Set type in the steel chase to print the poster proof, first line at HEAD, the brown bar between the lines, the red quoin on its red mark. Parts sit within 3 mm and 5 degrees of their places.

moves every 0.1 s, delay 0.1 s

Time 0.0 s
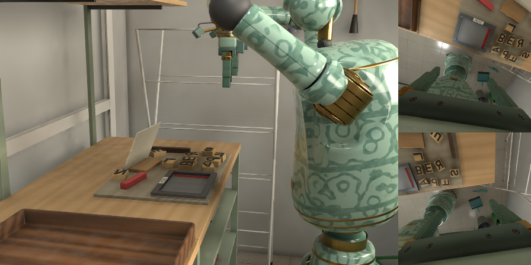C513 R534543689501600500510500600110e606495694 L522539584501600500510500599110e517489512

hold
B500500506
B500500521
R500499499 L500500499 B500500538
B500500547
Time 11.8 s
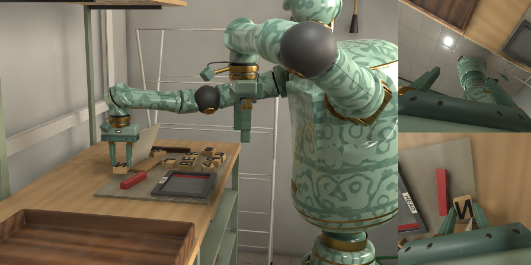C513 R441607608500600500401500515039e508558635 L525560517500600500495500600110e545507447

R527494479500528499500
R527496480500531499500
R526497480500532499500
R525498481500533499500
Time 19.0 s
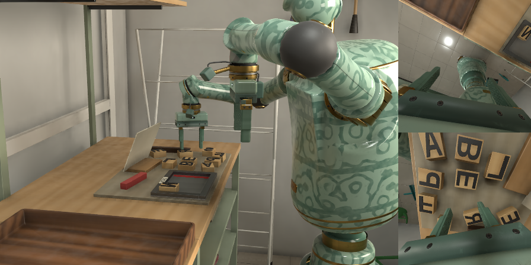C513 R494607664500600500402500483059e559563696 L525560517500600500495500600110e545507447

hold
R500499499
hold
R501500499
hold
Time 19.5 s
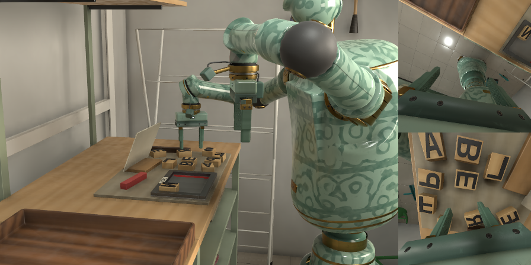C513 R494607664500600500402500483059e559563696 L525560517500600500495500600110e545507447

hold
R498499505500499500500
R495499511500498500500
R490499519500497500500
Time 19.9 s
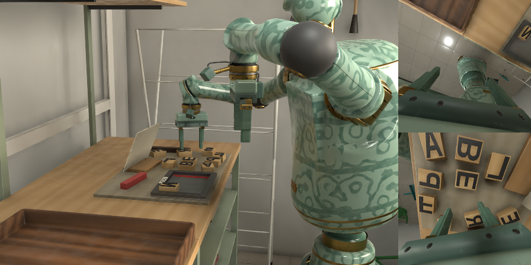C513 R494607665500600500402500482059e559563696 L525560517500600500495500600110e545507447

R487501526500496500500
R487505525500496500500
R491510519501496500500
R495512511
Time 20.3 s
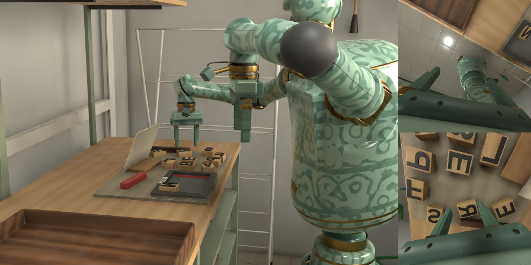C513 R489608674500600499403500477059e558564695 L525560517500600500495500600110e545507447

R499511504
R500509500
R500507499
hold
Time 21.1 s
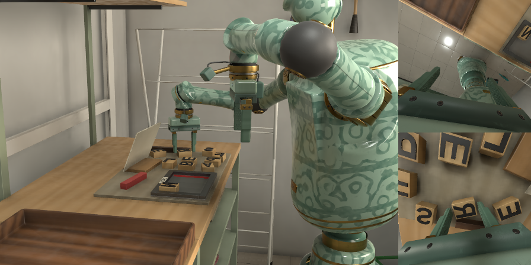C513 R488614677500600500403500475059e557568693 L525560517500600500495500600110e545507447

hold
hold
R500496500500500500492
R500490500
R501483495500501500500
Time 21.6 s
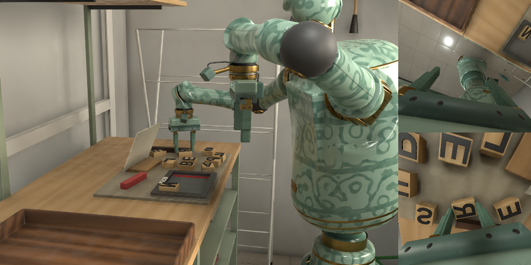C513 R488613677500600500403500475049e557567694 L525560517500600500495500600110e545507447

R502478487500503500500
R502481474500506500500
R501490458500507500500e485502493
R499497448499508500500
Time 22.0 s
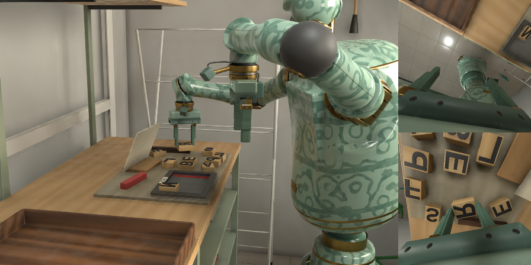C513 R488606671500600501402500479049e555563694 L526560517500600500495500600110e545507447

R498499445499508500500
R497499445500508500500
R497500445500507500500
R496500444500507500500
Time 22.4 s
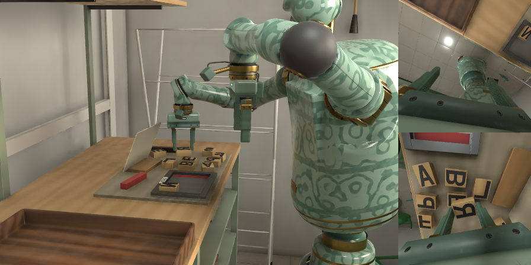C513 R488605648500600501400500491049e545566688 L525560517500600500495500600110e545507447

R495500444500508500500e469507471
R495499444499508500500e469506469
R496499444499508500500e470503467
R496499444500508500500e471501465
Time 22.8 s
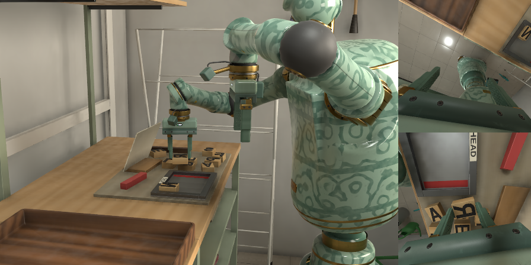C513 R486605624500600500400500502049e532568677 L525560517500600500495500600110e545507447

R495499445500507501500
R495499447500507501500
R496499451499507501500
R497499460499506500500
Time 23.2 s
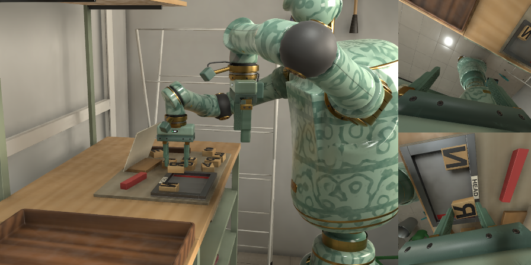C513 R484605601500600501401500513049e520568661 L525560517500600500495500600110e545507447

R498500472499504500500e491502477
R499500485e496503486
Re499502495
hold
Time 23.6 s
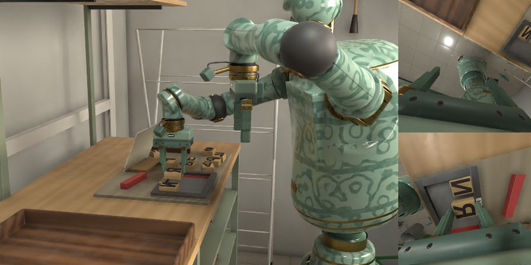C513 R483605588501600500402501519049e515567650 L525560517500600500495500600110e545507447

R501499500
hold
R500501500
R500503501
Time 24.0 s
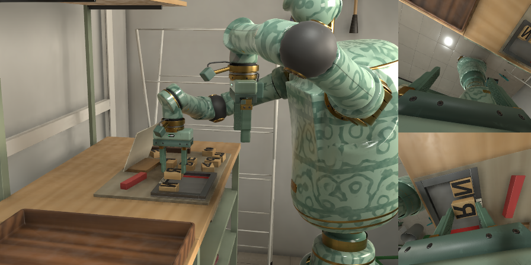C513 R483605587500600500402500519049e515567650 L525560517500600500495500600110e545507447

R500506501501501500500
R500509501
R500511500500500501500
R500510500
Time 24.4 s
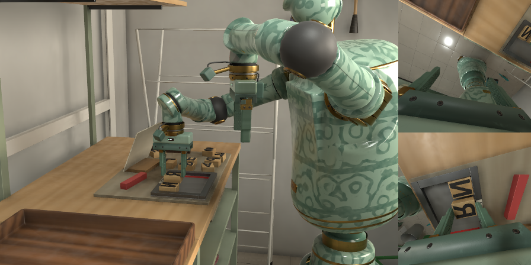C513 R483609588500600501402500520049e516569650 L525560517500600500495500600110e545507447

R499508499
R498505498
R498503498
R499502498
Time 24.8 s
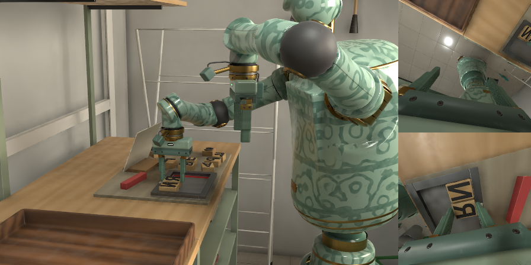C513 R482612587500600500402500520049e517572649 L525560517500600500495500600110e545507447

hold
hold
R500499500
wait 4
R501499501
hold
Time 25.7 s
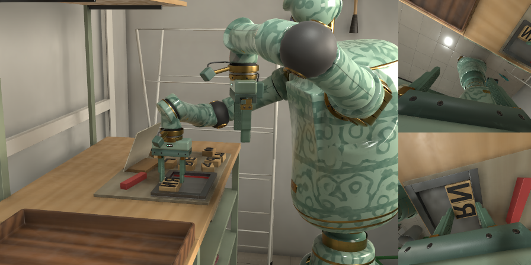C513 R482612587500600500402500520049e517572648 L525560517500600500495500600110e545507447

hold
hold
R500500500500500500510
R500500500500500500507
hold
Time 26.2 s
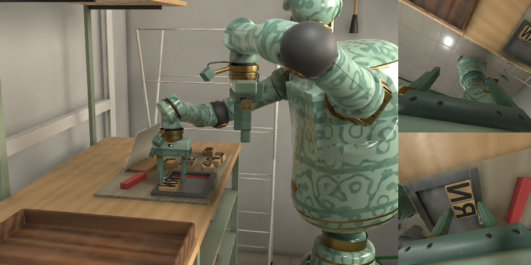C513 R482612587500600500402500520058e517572649 L525560517500600500495500600110e545507447

hold
R501496500
R501490500
R501486509500498500500e499493508
R502486525500493499500e505495520
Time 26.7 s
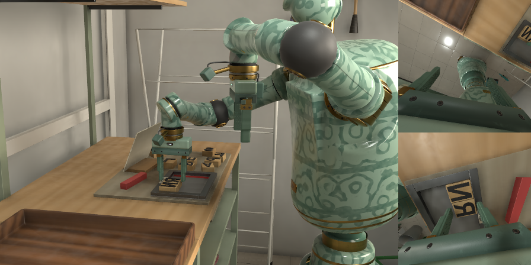C513 R482610587500600500402500520056e516571649 L525560517500600500495500600110e545507447

R502488539500490499503
R503492548500490500500
R504493552500491500500
R505493552500491499500e523498537
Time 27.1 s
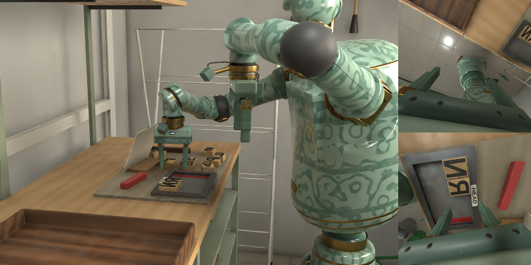C513 R482606602500600500400500508059e521569661 L525560517500600500495500600110e545507447

R504493552500491499500
R504494552500491499500
R504494553500491500500
R504494553500492500500e526496526
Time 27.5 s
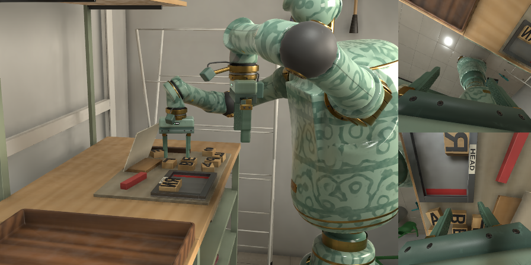C513 R484603624500600500400500494059e531567676 L525560517500600500495500600110e545507447

R504494553501492500500e526496523
R504495552501491500500e525495521
R503495552500491500500e524494519
R501495551500491499500e521494515
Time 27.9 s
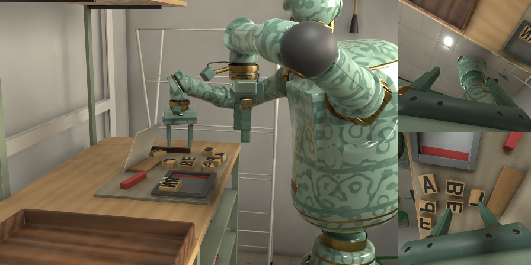C513 R485601647500600500402500481059e542565687 L525560517500600500495500600110e545507447

R496495550500491500500e514496509
R489496548501491500500e505500503
R479501542501490500500
R469507534500489500500e480508485
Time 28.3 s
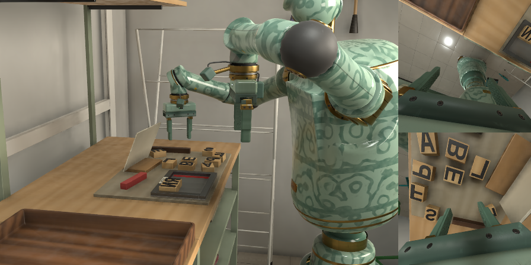C513 R483599668500600500405500469059e549564691 L526560517500600500495500600110e545507447

R463512523500490501500e472507479
R461514512501491501500
R467514503502492501500
R477511497502494501500
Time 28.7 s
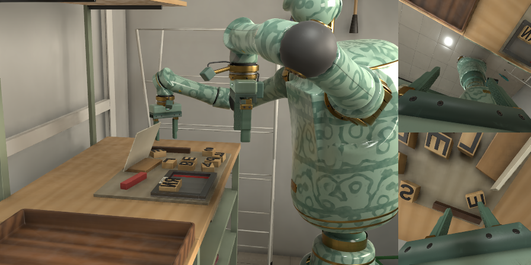C513 R467604680501600499411500454059e535567680 L525560517500600500495500600110e545507447

R487506497501497501500
hold
hold
hold
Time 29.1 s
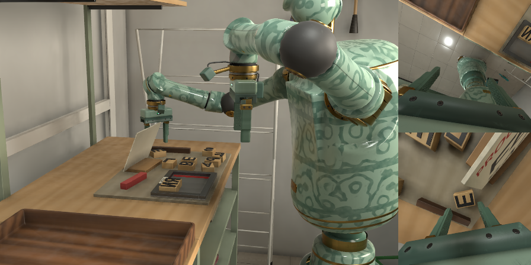C513 R462607679500600500413500450059e532568677 L525560517500600500495500600110e545507447

hold
R500505499500501500500
R500510498500502500500
R499513498
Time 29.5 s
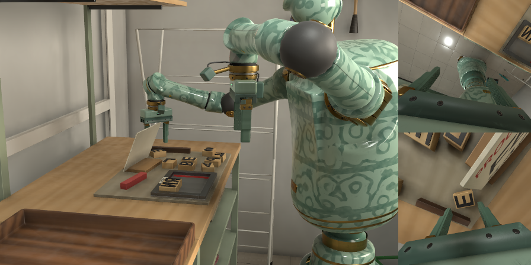C513 R462608679500600500413500451059e532568677 L525560517500600500495500600110e545507447

R499512499
R500510500
R501507500
R501504500
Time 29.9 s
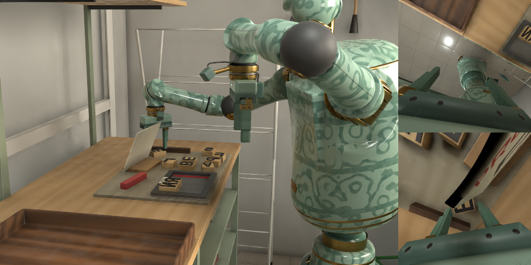C513 R462613678500600500412500452059e533571675 L525560517500600500495500600110e545507447

hold
hold
R500499500500500500485
hold
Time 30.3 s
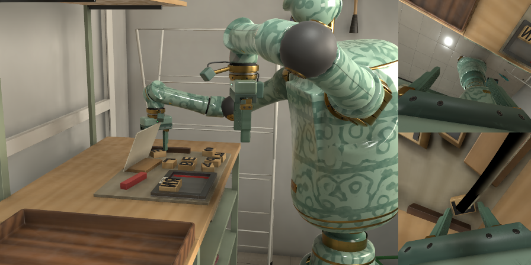C513 R462614678500600500412500452059e533571675 L525560517500600500495500600110e545507447

hold
hold
R500498500500500500492
R501492500
R502486499500501500500
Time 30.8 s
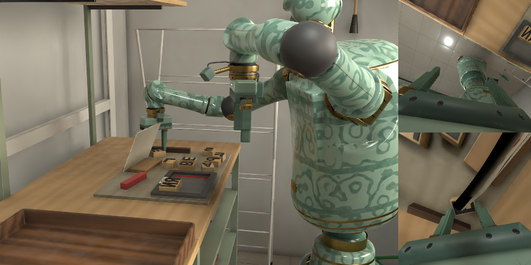C513 R462614678500600500412500452049e533571675 L525560517500600500495500600110e545507447

R507479499500503500500
R514474499500505500500
R525476497500508500500
R535481493500509500500
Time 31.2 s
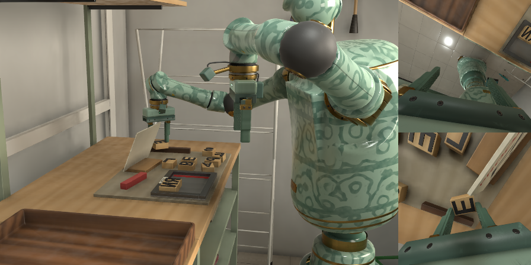C513 R467603678499600501409500458049e537567682 L525560517500600500495500600110e545507447

R539486483499510499500
R539490473499512499500
R530495462499512499500e514492512
R520499453499511499500e500498501
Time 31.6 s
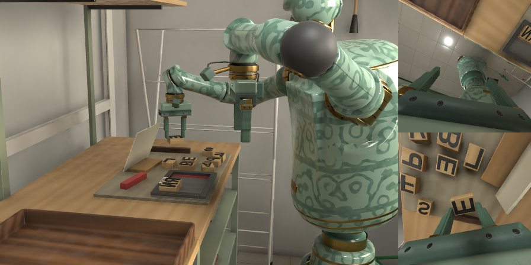C513 R481599669499600501404499471049e547563690 L525560517500600500495500600110e545507447

R509502448499511499500e487502492
R503503446500511499500e479503486
R501504445500510499500e475504482
R500504444500510500500e475505479
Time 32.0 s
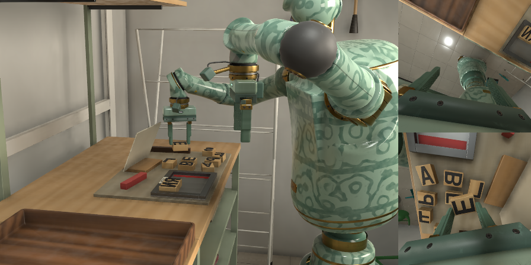C513 R485600647500600501401500487049e543563688 L525560517500600500495500600110e545507447

R500504445499510500500e474505477
R500504445499511501500e474505474
R500506446500511501500e474504472
R500505447500511500500e474503469
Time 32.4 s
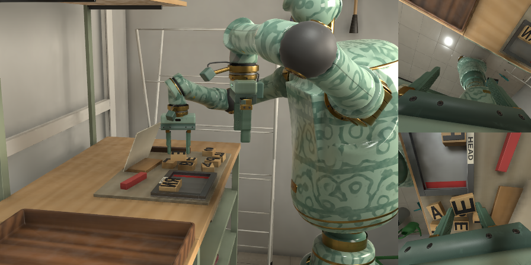C513 R485602624500600501400500503049e532565678 L525560517500600500495500600110e545507447

R501505450500511500500e477503468
R501505455499509500500
R501503467499507501500
R501502480500504501500
